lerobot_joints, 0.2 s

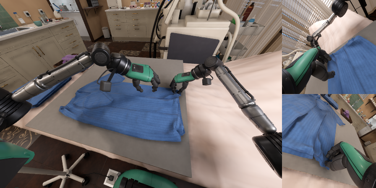R joints 65 18 -38 67 74 -81 -54, 613 -62 800, 1 4 -100, 15 99 4, 9, tips 15 35 125, 21 59 125, 5 59 125, -13 59 122, -28 61 109. L joints 71 61 -52 125 88 -59 -25, 467 87 926, 25 -10 -96, -20 97 -16, 39, tips 15 -20 125, 21 -74 125, 4 -74 126, -13 -75 122, -28 -76 109. Torso joints 173. Base. Head 15 35. Camera 176 23 1215, 65 21 -73, 25 -97 -6
{"right_j1.pos": 65.4, "right_j2.pos": 18.5, "right_j3.pos": -38.4, "right_j4.pos": 66.9, "right_j5.pos": 73.7, "right_j6.pos": -81.1, "right_j7.pos": -54.4, "right_grip.pos": 9, "right_thumb_x.pos": 15.2, "right_thumb_y.pos": 35.3, "right_thumb_z.pos": 124.6, "right_index_x.pos": 21.2, "right_index_y.pos": 59.4, "right_index_z.pos": 124.9, "right_middle_x.pos": 4.8, "right_middle_y.pos": 58.8, "right_middle_z.pos": 124.8, "right_ring_x.pos": -12.5, "right_ring_y.pos": 59.0, "right_ring_z.pos": 121.6, "right_little_x.pos": -27.7, "right_little_y.pos": 60.8, "right_little_z.pos": 109.3, "left_j1.pos": 70.9, "left_j2.pos": 60.8, "left_j3.pos": -52.5, "left_j4.pos": 124.8, "left_j5.pos": 88.0, "left_j6.pos": -58.6, "left_j7.pos": -24.5, "left_grip.pos": 41, "left_thumb_x.pos": 14.7, "left_thumb_y.pos": -19.9, "left_thumb_z.pos": 124.7, "left_index_x.pos": 21.1, "left_index_y.pos": -74.0, "left_index_z.pos": 125.4, "left_middle_x.pos": 3.9, "left_middle_y.pos": -74.0, "left_middle_z.pos": 125.6, "left_ring_x.pos": -12.7, "left_ring_y.pos": -74.7, "left_ring_z.pos": 121.5, "left_little_x.pos": -27.9, "left_little_y.pos": -76.1, "left_little_z.pos": 109.4, "t1.pos": 173.2, "forward.pos": 0.0, "left.pos": 0.0, "turn_left.pos": 0.0, "pan.pos": 15.0, "tilt.pos": 35.0}

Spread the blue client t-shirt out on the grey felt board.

{"right_j1.pos": 65.2, "right_j2.pos": 18.2, "right_j3.pos": -38.4, "right_j4.pos": 66.1, "right_j5.pos": 73.8, "right_j6.pos": -80.8, "right_j7.pos": -55.0, "right_grip.pos": 10, "right_thumb_x.pos": 14.1, "right_thumb_y.pos": 34.1, "right_thumb_z.pos": 124.4, "right_index_x.pos": 21.0, "right_index_y.pos": 58.9, "right_index_z.pos": 125.6, "right_middle_x.pos": 4.6, "right_middle_y.pos": 58.6, "right_middle_z.pos": 125.6, "right_ring_x.pos": -12.6, "right_ring_y.pos": 59.6, "right_ring_z.pos": 122.0, "right_little_x.pos": -27.9, "right_little_y.pos": 60.7, "right_little_z.pos": 109.6, "left_j1.pos": 78.5, "left_j2.pos": 61.4, "left_j3.pos": -62.2, "left_j4.pos": 127.4, "left_j5.pos": 89.6, "left_j6.pos": -57.0, "left_j7.pos": -24.8, "left_grip.pos": 41, "left_thumb_x.pos": 14.8, "left_thumb_y.pos": -19.6, "left_thumb_z.pos": 124.7, "left_index_x.pos": 21.1, "left_index_y.pos": -73.5, "left_index_z.pos": 125.4, "left_middle_x.pos": 3.9, "left_middle_y.pos": -74.1, "left_middle_z.pos": 125.6, "left_ring_x.pos": -12.6, "left_ring_y.pos": -74.2, "left_ring_z.pos": 121.5, "left_little_x.pos": -27.8, "left_little_y.pos": -76.3, "left_little_z.pos": 109.4, "t1.pos": 172.0, "forward.pos": -0.1, "left.pos": 0.0, "turn_left.pos": 0.0, "pan.pos": 15.0, "tilt.pos": 35.0}
